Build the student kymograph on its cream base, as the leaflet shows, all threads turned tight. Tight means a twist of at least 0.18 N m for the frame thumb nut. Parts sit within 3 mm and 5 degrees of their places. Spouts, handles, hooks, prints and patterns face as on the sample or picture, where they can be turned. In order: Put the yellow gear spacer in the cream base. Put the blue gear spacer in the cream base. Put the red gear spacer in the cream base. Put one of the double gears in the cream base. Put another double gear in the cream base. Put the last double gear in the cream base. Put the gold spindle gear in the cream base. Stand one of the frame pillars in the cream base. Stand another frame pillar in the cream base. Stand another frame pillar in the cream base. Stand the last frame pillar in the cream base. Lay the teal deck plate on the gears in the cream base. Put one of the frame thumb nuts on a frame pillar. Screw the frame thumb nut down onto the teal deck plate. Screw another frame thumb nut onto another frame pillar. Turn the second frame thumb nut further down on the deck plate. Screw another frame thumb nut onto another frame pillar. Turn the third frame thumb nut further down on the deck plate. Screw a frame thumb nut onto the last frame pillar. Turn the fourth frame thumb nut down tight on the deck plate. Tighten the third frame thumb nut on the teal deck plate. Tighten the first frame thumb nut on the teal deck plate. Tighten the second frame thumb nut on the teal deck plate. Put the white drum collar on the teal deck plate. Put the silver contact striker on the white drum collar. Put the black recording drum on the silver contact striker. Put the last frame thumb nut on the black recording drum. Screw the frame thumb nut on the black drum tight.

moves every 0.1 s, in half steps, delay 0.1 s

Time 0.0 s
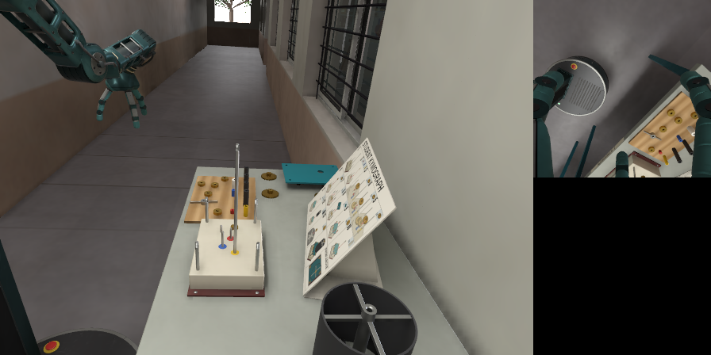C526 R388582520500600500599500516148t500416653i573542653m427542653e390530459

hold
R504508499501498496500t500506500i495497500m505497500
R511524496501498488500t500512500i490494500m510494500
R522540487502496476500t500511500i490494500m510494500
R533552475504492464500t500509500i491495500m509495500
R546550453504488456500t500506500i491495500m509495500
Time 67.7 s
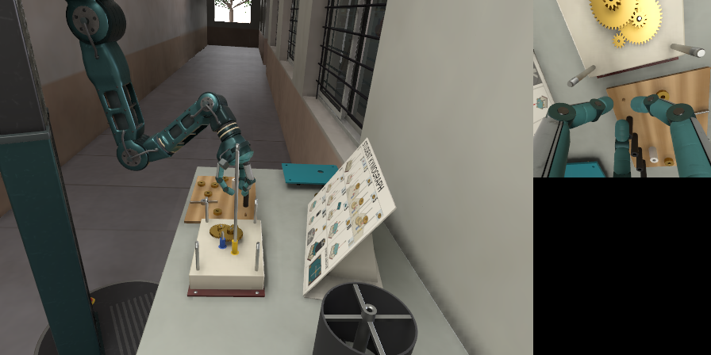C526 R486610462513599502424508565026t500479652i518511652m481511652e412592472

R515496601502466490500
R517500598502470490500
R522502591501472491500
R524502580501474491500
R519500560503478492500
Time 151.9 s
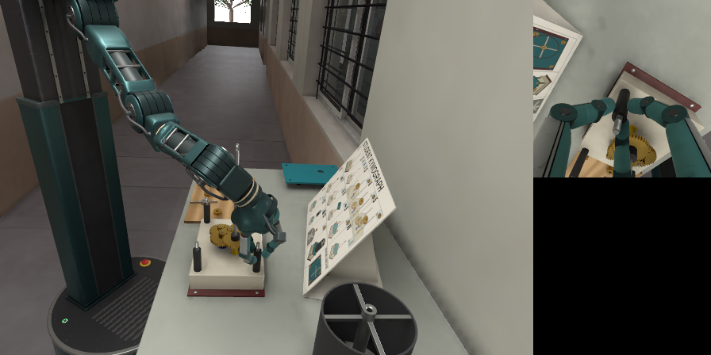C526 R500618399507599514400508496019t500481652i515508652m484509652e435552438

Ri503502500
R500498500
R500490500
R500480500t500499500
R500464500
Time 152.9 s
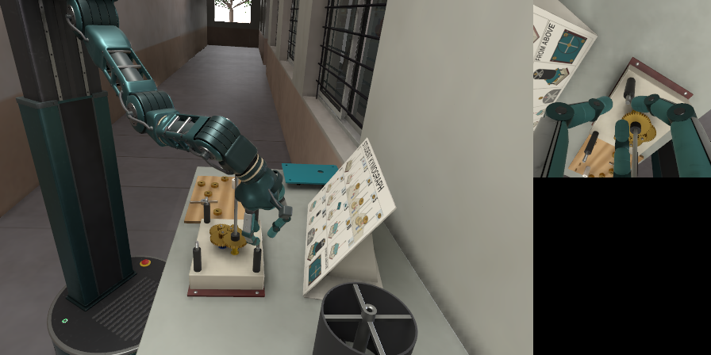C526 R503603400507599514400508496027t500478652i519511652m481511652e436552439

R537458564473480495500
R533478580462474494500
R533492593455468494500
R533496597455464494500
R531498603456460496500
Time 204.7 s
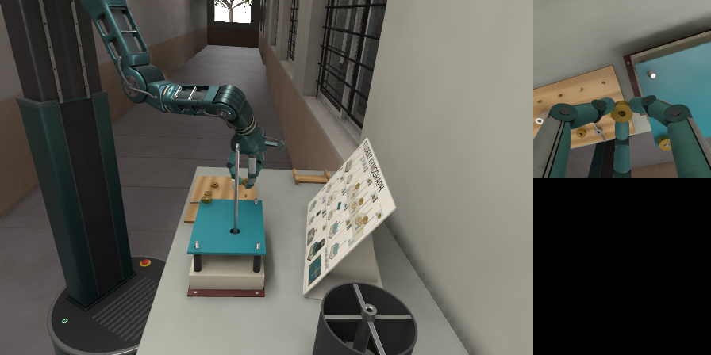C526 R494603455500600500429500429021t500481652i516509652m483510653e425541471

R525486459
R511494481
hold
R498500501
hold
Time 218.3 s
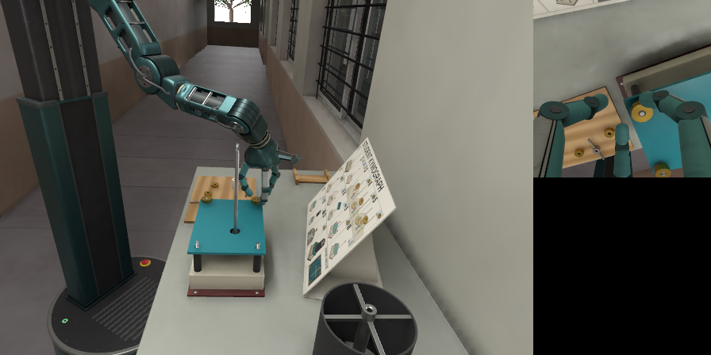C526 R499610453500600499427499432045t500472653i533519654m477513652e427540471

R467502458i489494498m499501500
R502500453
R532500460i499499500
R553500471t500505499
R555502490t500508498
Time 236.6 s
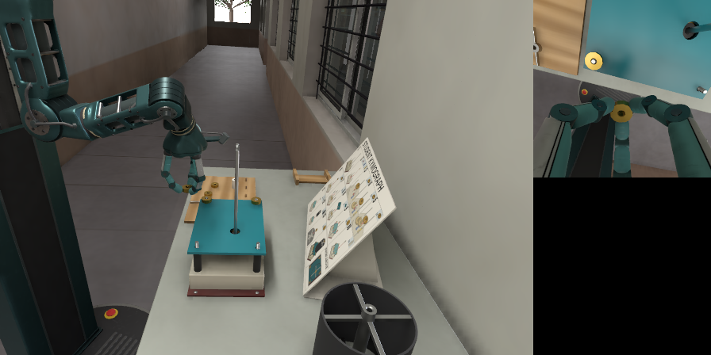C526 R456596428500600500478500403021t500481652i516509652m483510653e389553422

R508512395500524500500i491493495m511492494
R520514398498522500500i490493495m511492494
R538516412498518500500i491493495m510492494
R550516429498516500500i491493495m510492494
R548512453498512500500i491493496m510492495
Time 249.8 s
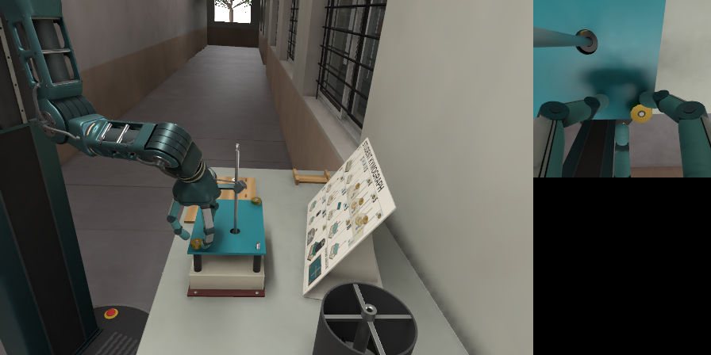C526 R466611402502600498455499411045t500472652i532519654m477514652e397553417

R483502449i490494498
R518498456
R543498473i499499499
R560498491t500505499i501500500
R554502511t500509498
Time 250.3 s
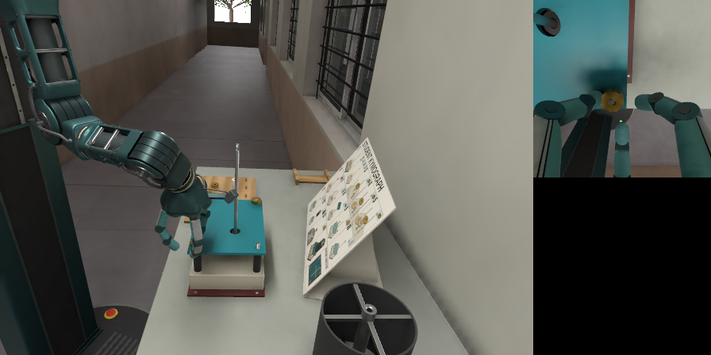C526 R465611394501600499455500411043t500465654i523513652m476514652e402552413

R529502534
R502498549t500501500m501499500
R478500553t500499500m507496499
R463500540m509495498
R455502509m504498499
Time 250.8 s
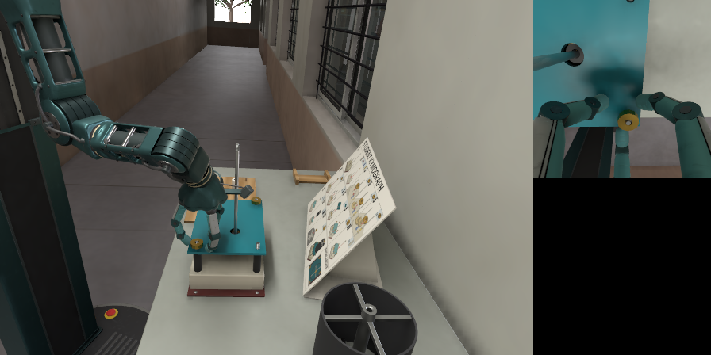C526 R469611402501600498455499411040t500472652i524514652m474515653e400552416

R453502479m501500500
R462504456i493496498
R483502449i490494497
R518498456
R543500473i499499500
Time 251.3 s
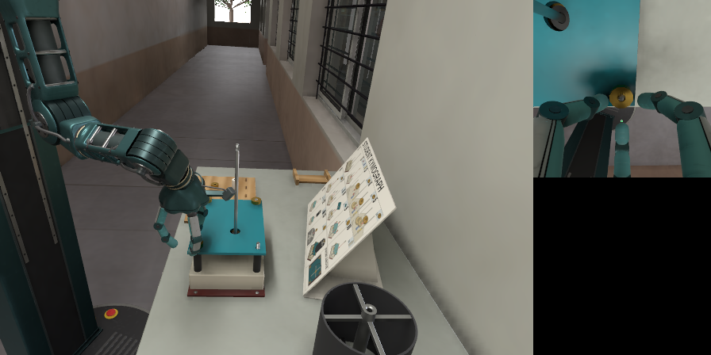C526 R462611395501600499455500411041t500469653i524514652m476514653e400552415

R560500491
R554502511t500509498i502501501
R529500534t500505499
R504498548t500501500
R478500553
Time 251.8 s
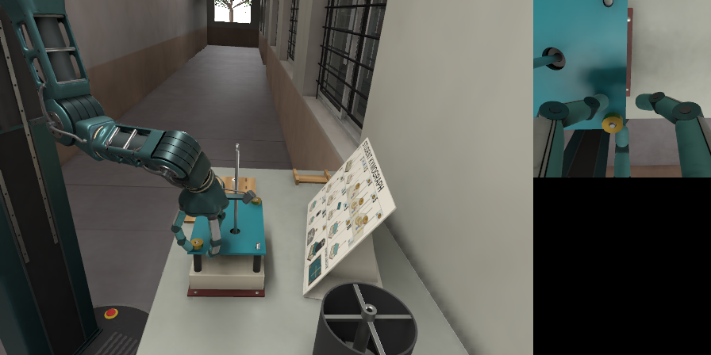C526 R472611395500600498455498411044t500473652i524514652m469518654e406551413

R463502540m509495497
R455502511t500499500m505497498
R453502479m501499500
R462504456i493496498
R483502449i490494498m499501501
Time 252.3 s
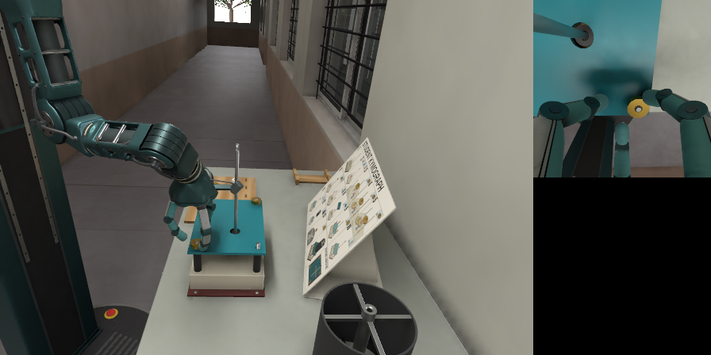C526 R464611400501600498455499411044t500472652i532518654m476514652e397553417

R518498456
R539500474i499499500
R539500500
R524502521t500508499
R502504524
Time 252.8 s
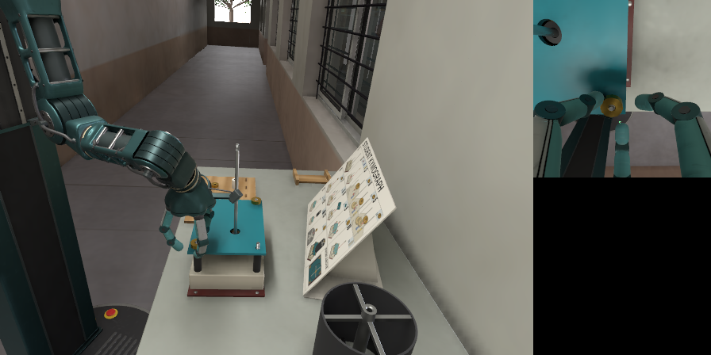C526 R467611395501600499455499411041t500468653i524514652m476514653e402552413

Rt500501500
hold
Rt500498500
hold
hold
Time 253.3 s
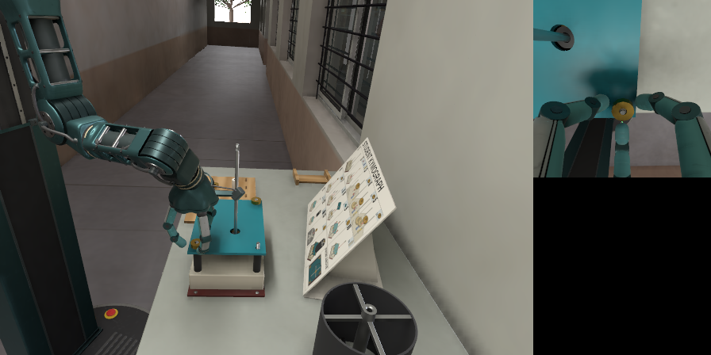C526 R467611398501600498455499411039t500472652i524514652m476514653e401552415

R503500497
R503502495t500499501
hold
hold
hold
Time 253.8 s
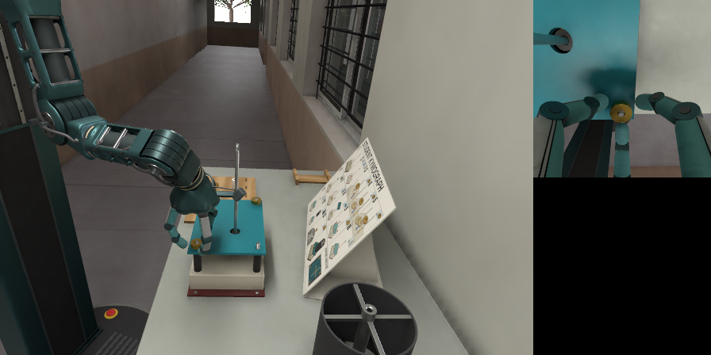C526 R468611397501600499455499411039t500472652i524514652m476514653e402552414

R500492500
R498482500
R489466507
R476456520
R460456539500498500500t500501500
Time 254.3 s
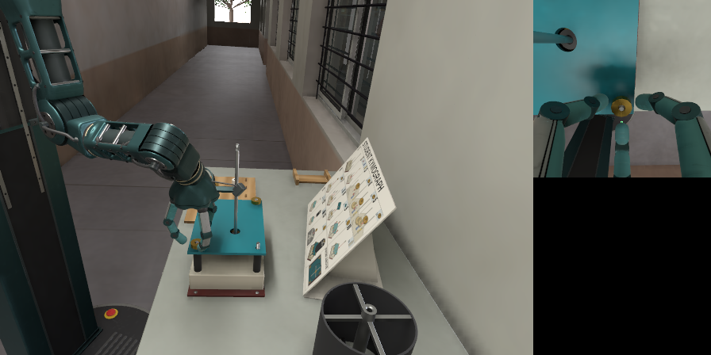C526 R467607398501600499455499411039t500472653i524514652m476514653e401552415

R449464558500494500500
R454480578500488502500
R468494593500480502500
R481504604500474502500
R488510608502472501500
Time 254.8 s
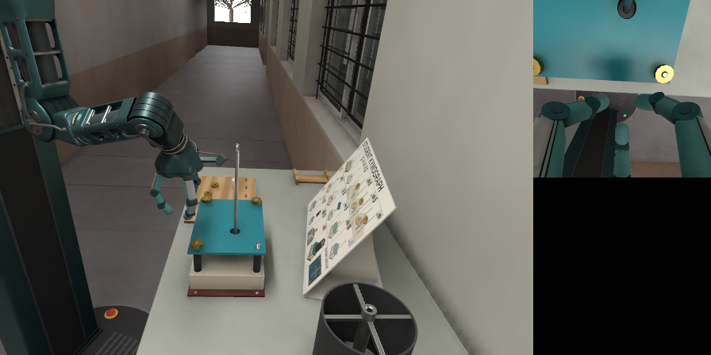C526 R456600418501600498465499406039t500473653i524514652m476514653e387553423

R493512611502470500500
R493514611502470500500
R495518609502472501500
R500524607502472501500
R504532606502474501500
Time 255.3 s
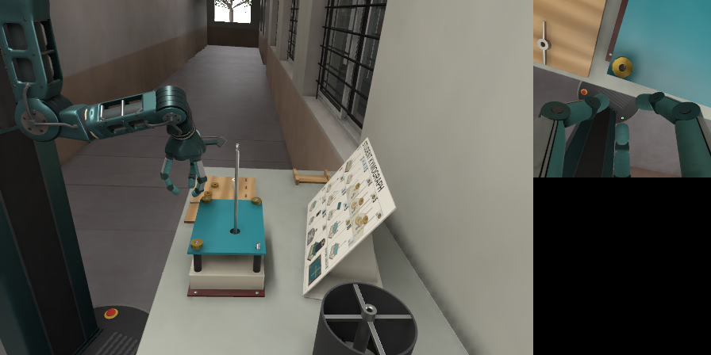C526 R454603444501600498489498401039t500473653i524514652m476514653e386553422

R508538605502478500500
R510540605504480499500
R510542605504478501500
R510542605502476501500
R510542603502476500500
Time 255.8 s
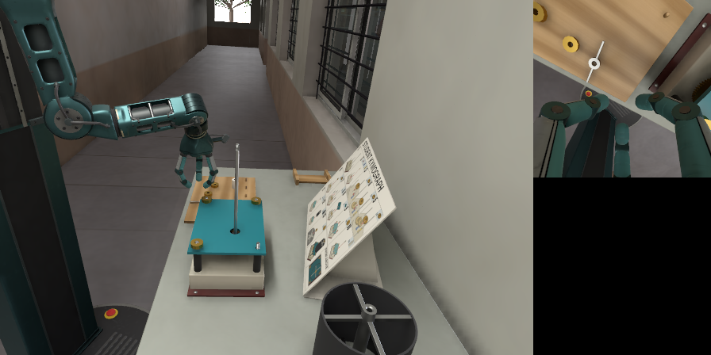C526 R455614475500600499513499401039t500473653i524514652m476514653e401552429

R511542598502472500500
R511542590502470501500
R509532568502476501500
R505520542502482500500
R503508520
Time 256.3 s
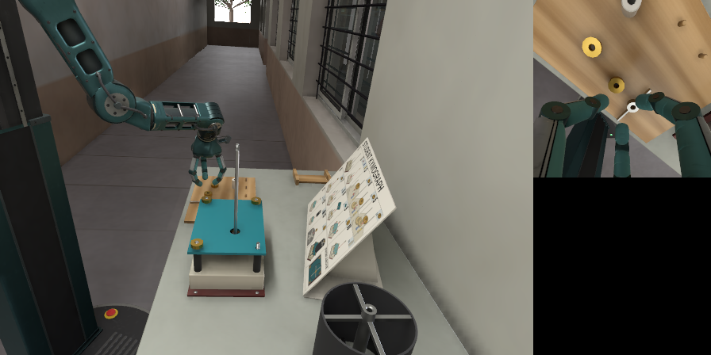C526 R457624498499600499536499407039t500473653i524514652m476514653e415546444

R501502506
hold
hold
hold
hold
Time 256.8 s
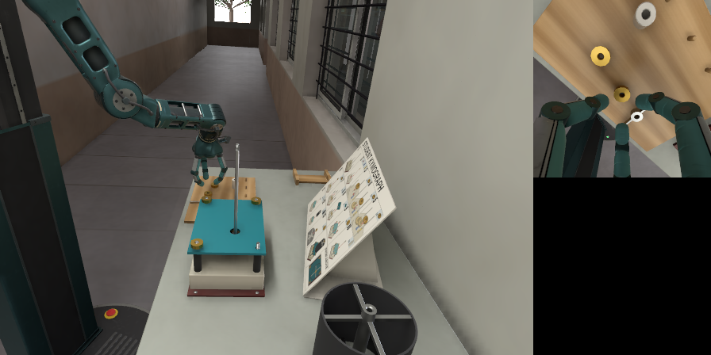C526 R457625499500600500538500408039t500473653i524514652m476514653e415546444

hold
R498500500
hold
hold
hold
R500508500500498500500
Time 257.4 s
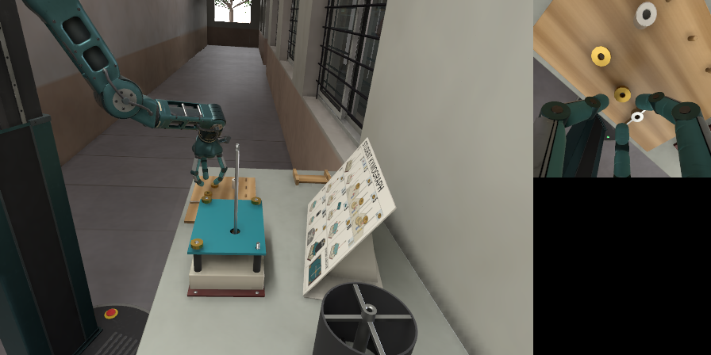C526 R457625500500600500538500408039t500473653i524514652m476514653e415546444

R500520500
R502534500
R502542500502500500500
R500540500
R500532500
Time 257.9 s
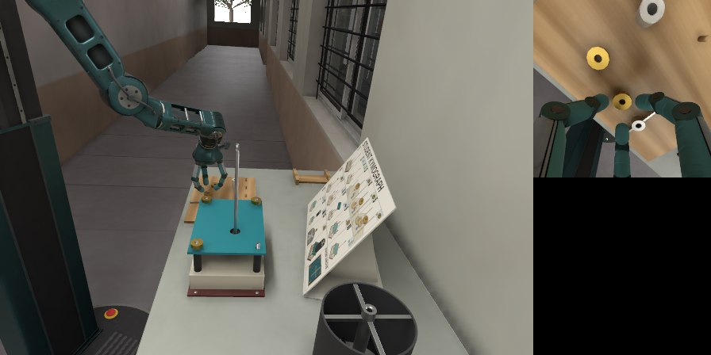C526 R457632500500600500539500408039t500473653i524514652m476514653e418544447

R500522498
R500512500
hold
R500500500
hold
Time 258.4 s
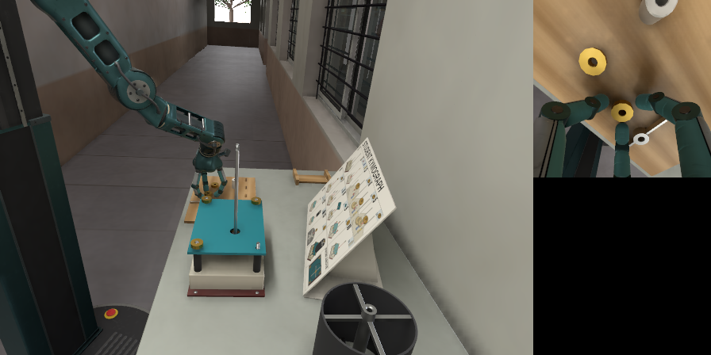C526 R457637500500600500539500408039t500473653i524514652m476514653e422542449

hold
Rt500506500i496498500m505497500
hold
Rt500506500i496498500m505497500
Rt500506500i496497500m505497500
Rt500506500i496498500m505497500
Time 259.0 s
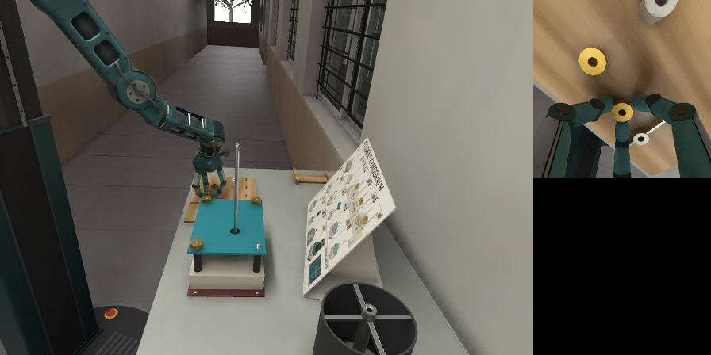C526 R457637499500600500539500408028t500479653i520512652m481511653e422542449

Rt500506500i496497500m505497500
Rt500503499i498499499m503498499
Rt500505497i494496497m507496496
Rt500508495i489494494m511494493
Rt500510495i488493494m512493493
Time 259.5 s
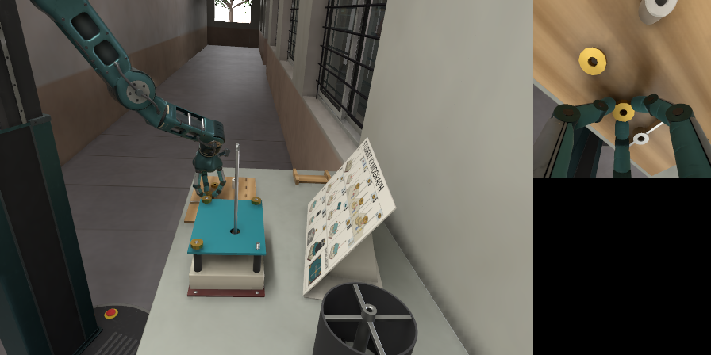C526 R457637499500600500539500408023t500482653i518511653m483510653e422542449

R500494500
R500486500t500509496m511494495
R505472495
R512456482500502500500
R528448464500508500500t500507497i491495496m509495496
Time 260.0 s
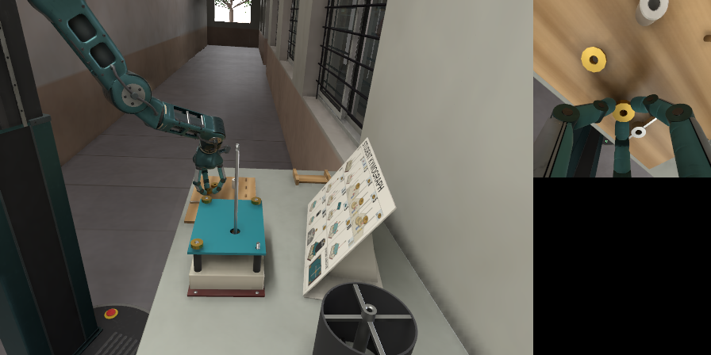C526 R459631498500600500539500408021t500483652i518510652m483510652e418545445

R542448446500512500500m508496496
R555450432500516500500m510495496
R559452425498516500500t500508496i489494495m511494495
R560454421498516500500t500509496
R562454420500518500500
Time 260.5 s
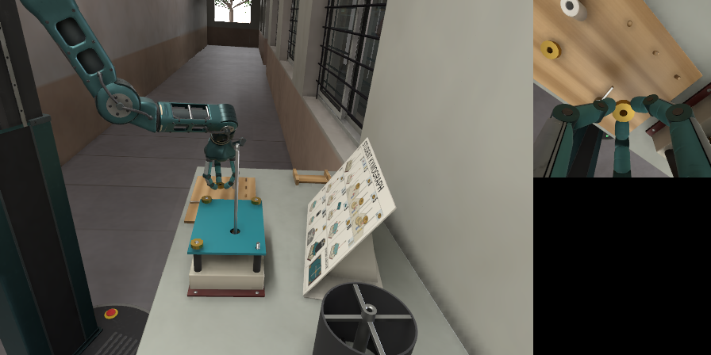C526 R471619482500600500527500404022t500482652i518510652m483510652e417547437

R562454420500518500500
R562454420498518500500
R560458419498518500500
R559460417498516500500t500507497i490494495m510495495
R559462415498514500500t500506497i492495496m508496496
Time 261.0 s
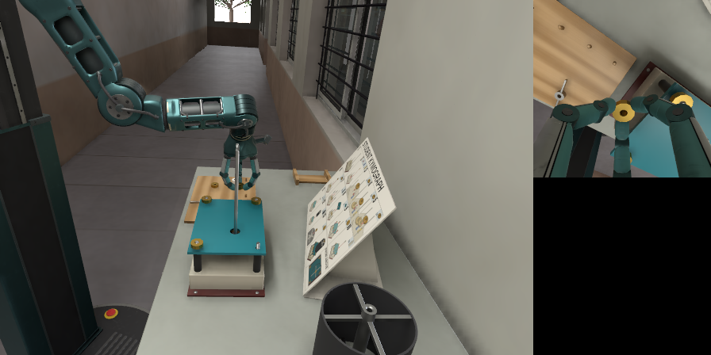C526 R489606458500600501509501400022t500483652i518510652m483510652e426544429

R556468412498512499500
R554472410500512498500t500506498m508496497
R555474408500510500500m508496497
R553476406500510500500
R544480404498510500500
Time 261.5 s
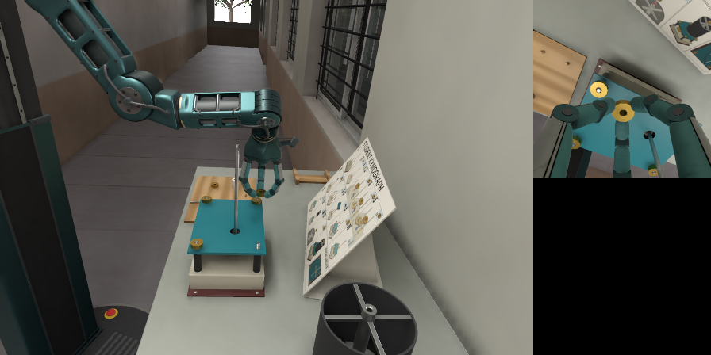C526 R504598433500600501499501400022t500482653i518510652m483510653e438538419

R525490405498514500500
R504500402498520500500
R484510403500526500500
R472516406500528498500
R472516421498524499500
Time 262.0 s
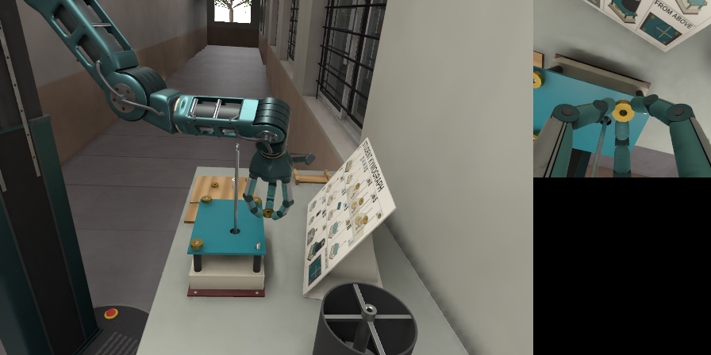C526 R505598409500600501482501402022t500482653i518510652m483510653e439535410

R480510445498516500500
R488506470500508500500
R495504489500504500500
hold
hold
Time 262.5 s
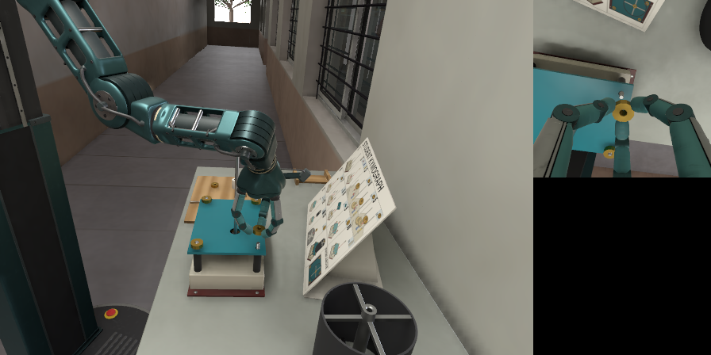C526 R501601399500600500471500404022t500482653i518510652m483510653e434538405

hold
hold
R500512502
R501526504
R501530504500500502500
R500528502
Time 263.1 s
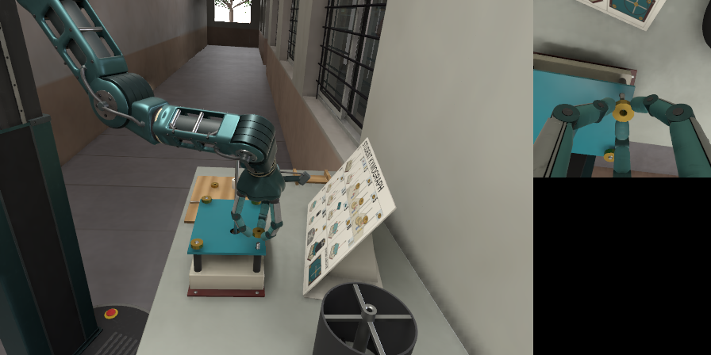C526 R501603399500600500471500404022t500482653i518510652m483510653e434538405

R500522500
R500518500
R500514500
R500510500
R500506500
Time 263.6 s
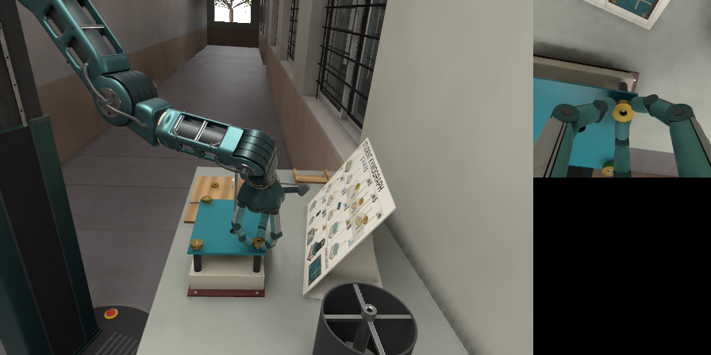C526 R501609399499600500471500404022t500482653i518510652m483510653e436537405

hold
hold
R500500500500520500500
R500500500500542500500
R500502500500572500500
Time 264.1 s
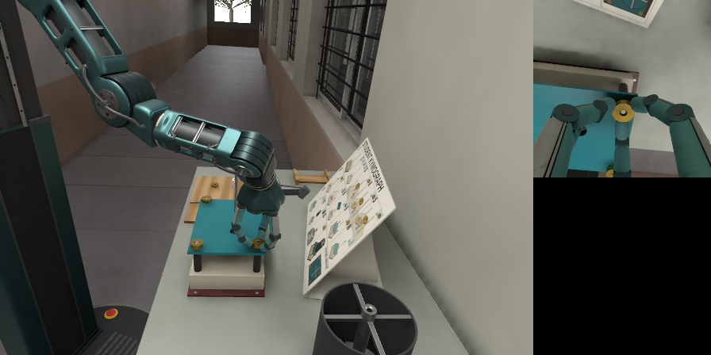C526 R501610399499600501457500410022t500482653i518510652m483510653e433539406

R500502500500596500500
R498500500500608498500t500507497m509496496
R498500500500604498500t500508497i491495496m510495495
R500500500500566498500t500509496i490494495m511495494
Ri489494495m511494495
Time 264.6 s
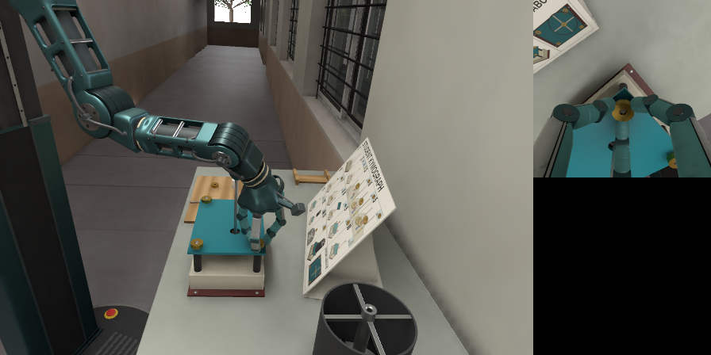C526 R501610400500600501405501468022t500482653i518510652m484510652e422546412

Rt500508497i491495496m510495496
Rt500506498i492496497m508497497
Rt500506497m508496496
Rm508496496
R498500500m508496496
R496500499
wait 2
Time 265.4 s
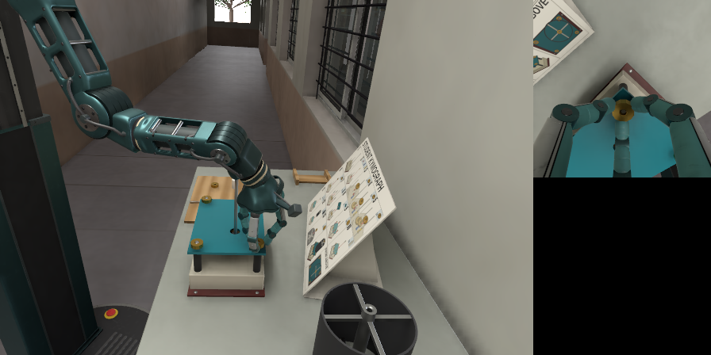C526 R501610400501600501404501472022t500482653i518510652m484509652e420547413

R498500500500498502500t500506498i494496497m507497497
R498500500500494502500t500502499i498499499m502499499
R498500499500480500500t500499500i501500500m499500500
R498500499500464500500t500499500i501501500m499501500
R498502500500434500500t500498500i502501500m498501500
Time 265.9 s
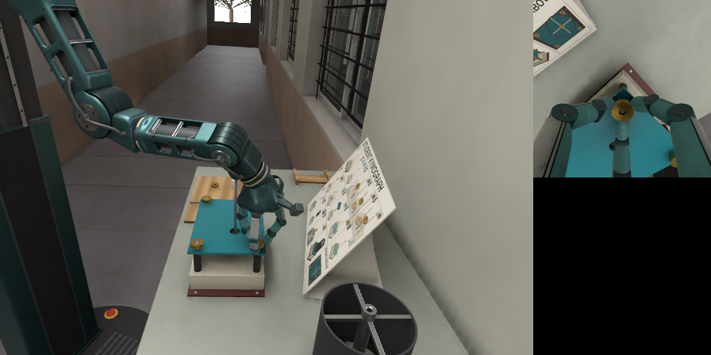C526 R501610399500600500409500458025t500479653i519511652m483510653e422546411

R500502500500404500500t500498500i502501500m498501500
R500500500500392500500t500494499i505503500m495503500
R500498502502396500500t500492499i506504500m494503500
R497498521502434500500t500495499i504502500
R490498535500476500500t500498500i501501500
